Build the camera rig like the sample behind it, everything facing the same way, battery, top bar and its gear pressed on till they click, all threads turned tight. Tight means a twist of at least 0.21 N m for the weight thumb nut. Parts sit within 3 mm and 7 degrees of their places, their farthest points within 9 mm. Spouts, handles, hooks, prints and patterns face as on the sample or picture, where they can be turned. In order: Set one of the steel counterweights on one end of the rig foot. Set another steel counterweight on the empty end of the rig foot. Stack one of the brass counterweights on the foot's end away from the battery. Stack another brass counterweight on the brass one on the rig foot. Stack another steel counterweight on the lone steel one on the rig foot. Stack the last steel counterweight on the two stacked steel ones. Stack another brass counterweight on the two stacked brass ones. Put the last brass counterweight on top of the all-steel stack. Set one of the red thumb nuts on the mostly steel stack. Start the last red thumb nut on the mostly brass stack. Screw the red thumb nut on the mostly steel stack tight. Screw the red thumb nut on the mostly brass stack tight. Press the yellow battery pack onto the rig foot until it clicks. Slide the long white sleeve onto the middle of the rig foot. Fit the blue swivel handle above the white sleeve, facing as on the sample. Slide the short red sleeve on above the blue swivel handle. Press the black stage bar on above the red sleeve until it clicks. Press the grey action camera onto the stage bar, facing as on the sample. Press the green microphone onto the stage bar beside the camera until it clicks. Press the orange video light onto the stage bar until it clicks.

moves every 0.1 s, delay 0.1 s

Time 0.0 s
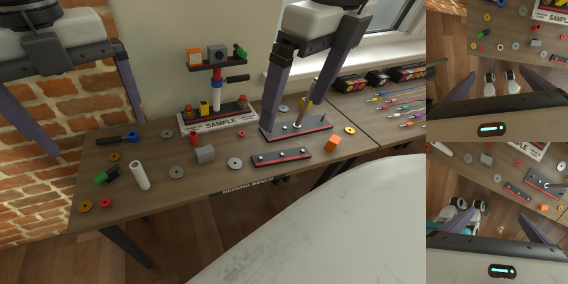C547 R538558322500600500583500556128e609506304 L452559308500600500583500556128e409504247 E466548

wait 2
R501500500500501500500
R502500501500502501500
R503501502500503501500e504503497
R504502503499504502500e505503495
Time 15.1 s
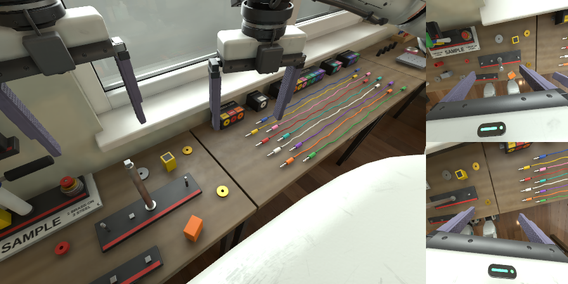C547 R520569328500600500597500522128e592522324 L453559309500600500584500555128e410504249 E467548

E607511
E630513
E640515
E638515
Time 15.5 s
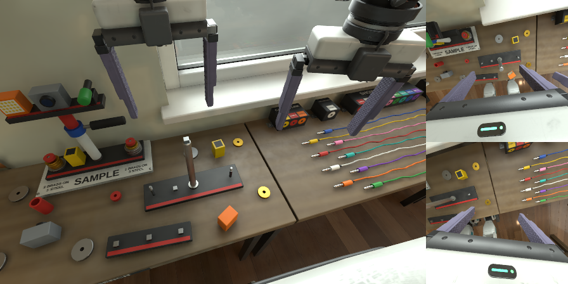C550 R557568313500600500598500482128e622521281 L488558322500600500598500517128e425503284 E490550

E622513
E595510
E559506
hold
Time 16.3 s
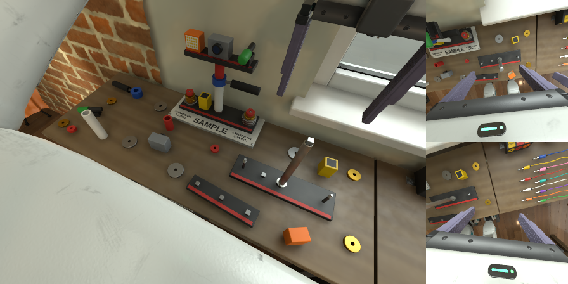C554 R596567263500600500567500426128e629520198 L547557311500600500589500454128e473502320 E528554

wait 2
B500500495
B500500487
B500500485
hold
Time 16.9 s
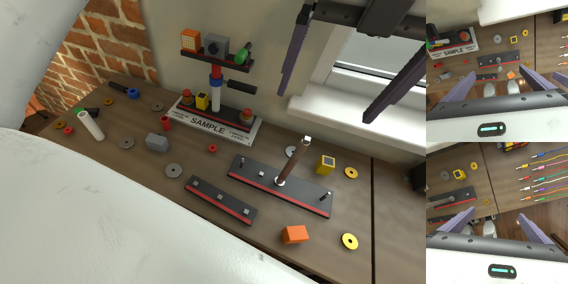C554 R596567263500600500567500426128e629520199 L547557311500600500589500454128e473502320 E528554

hold
hold
hold
hold
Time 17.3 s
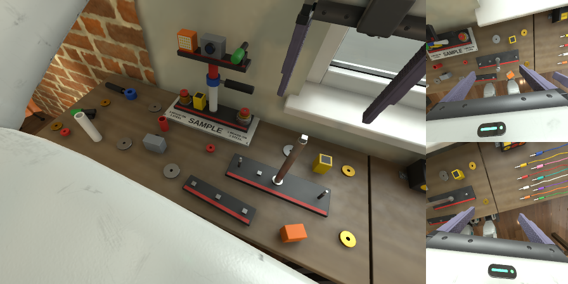C554 R596567263500600500567500426128e629520198 L547557311500600500589500454128e473502320 E528554

R498503505500499500460 L491504503500500500460
R494507511500499500460 L480510506500500500460
R490512518500498500460 L466517510500500500460
R488516524500497500500 L455522513
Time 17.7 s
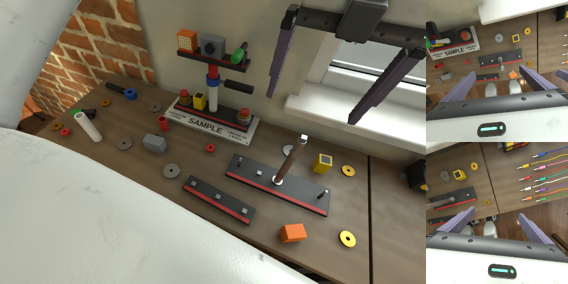C554 R595569266500600500568500427128e628520200 L541560313500600500589500454128e469503322 E528554

R485520531500497500460 L446526515500500500460e446514515
R481524536500496500465 L442528516499500501460e441515511
R480525538501495500500 L440528516499500501500e440518506
R481526539501494500500 L440528515e439519500
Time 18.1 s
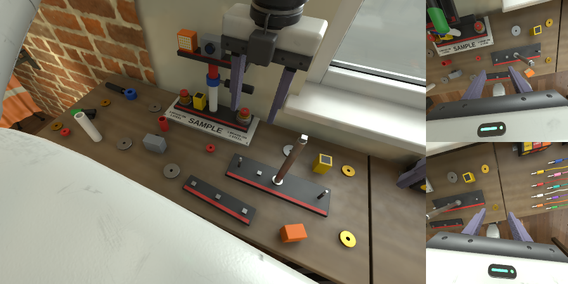C554 R588578280500600499572499431065e627521215 L517571320500600500589500454065e446509328 E528554

R481526539501494500500 L440528514e439520494
R480526539501494500500 L440528514e440521488
R480526539501493500500 L439528514e440520481
R480525539501493500500 L439528514
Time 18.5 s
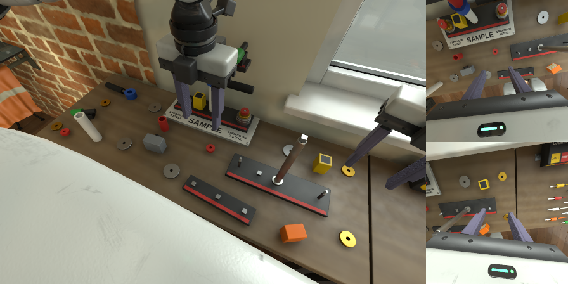C554 R579590297500600499578500438065e621524233 L490584326501600500589499454065e418518326 E528554

R481525539501494500500 L440527514
R481526539501494500500 L440527513
R481526539501494500500 L440528513
R481526538501494500500 L440529514
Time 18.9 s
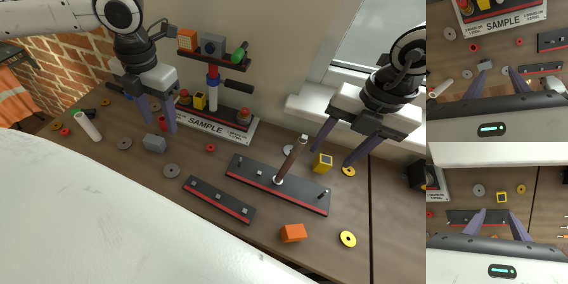C554 R571599312500600499583500445065e611529249 L467594331501600500589499454065e394527312 E528554

R483527536501495500500 L441531514
R485526531501496500500 L444531513
R489524524501497500500 L452531511
R493522517501498500500 L462529509
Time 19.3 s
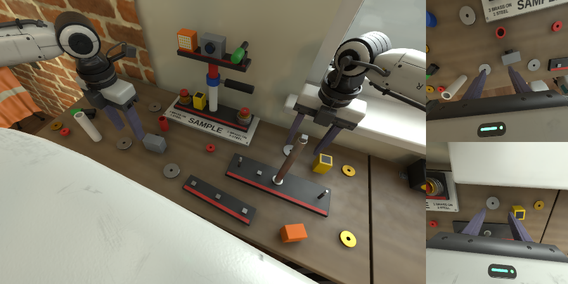C554 R563612329500600499588500452065e597536261 L438610337500600499589499454065e379533295 E528554

R496518510501498500500 L476524506
R498514505 L488518503
R500507502 L495510501
R500502501501500500500
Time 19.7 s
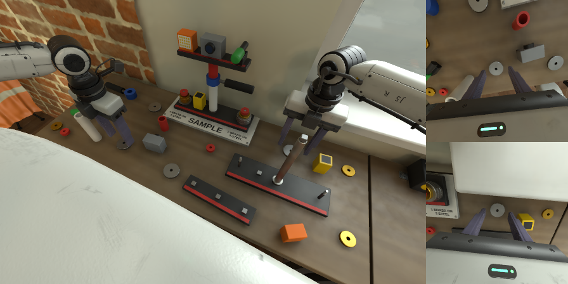C554 R561620332500600499589500454065e591540265 L429619339500600500589500454065e376534290 E528554

hold
hold
hold
hold
R501505500 L500505501
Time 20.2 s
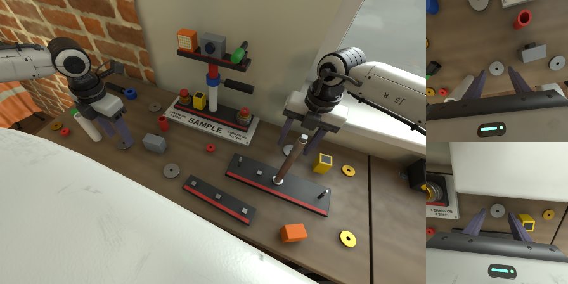C554 R561620333500600500589500454065e591541265 L429620339500600500589500454065e376534289 E528554

R502511500 L500511501500499500500
R501514500 L500514501
R500513500 L500513500
R500509500 L500509500
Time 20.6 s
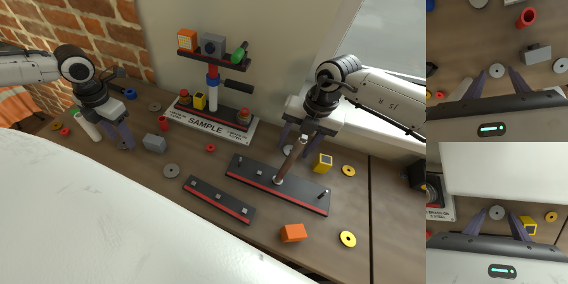C554 R561624333500600500589500454065e591543265 L429624340500600500589500455065e376534291 E528554

R501505500500500500460 L500505500500500500460
R500502500500500500460 L500502500500500500460
R500501500500500500460 L500501500500500500460
L500500500500500500460
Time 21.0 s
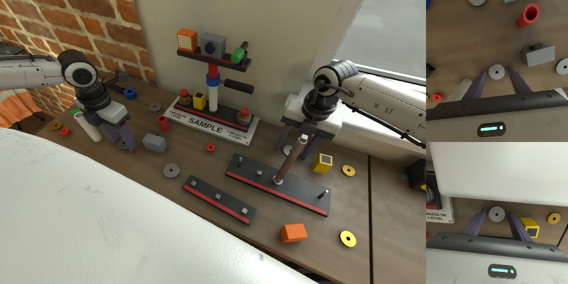C554 R561626333500600500589500454065e590544265 L429626340500600500589500455052e377534292 E528554

R500500500500500500460 L500500500500500500490
R500500500500500500490 L500500500500500500490
R500499500500500500490 L501498500500500500490
R500494500500500500490 L501490500
R501488499 L504479500
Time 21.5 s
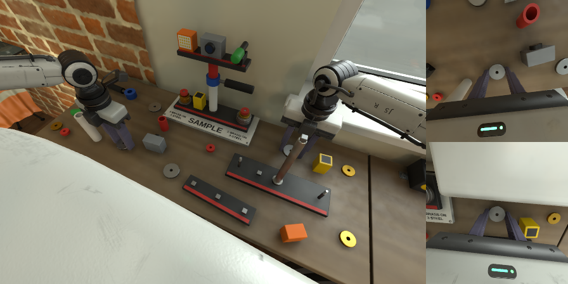C554 R561626333500600500589500454047e590544265 L429626339500600500589500455048e377534292 E528554

R502481497 L513470498
R502476494 L525466496
R504474486 L542471493
R508474479 L556479491e522495535
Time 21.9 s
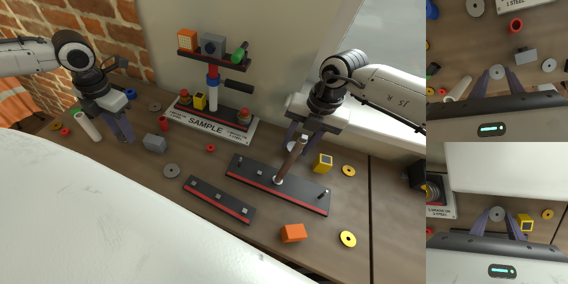C554 R562620332500600500589500454047e593540264 L433616339500600500589500455047e377533292 E528554

R511478470 L563486489
R512482463499500500500 L565490488
R511485460 L565493486500500499500
R509488459 L565495484
